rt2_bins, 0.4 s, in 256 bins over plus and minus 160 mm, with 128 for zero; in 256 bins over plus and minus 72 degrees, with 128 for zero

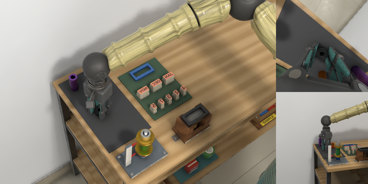R 752 222 25, -1 0 -100, 94 33 -1, 35. Camera 101 615 1197, 44 -38 -82, -61 -79 4

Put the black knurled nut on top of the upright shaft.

0 99 124 166 128 127 129 255
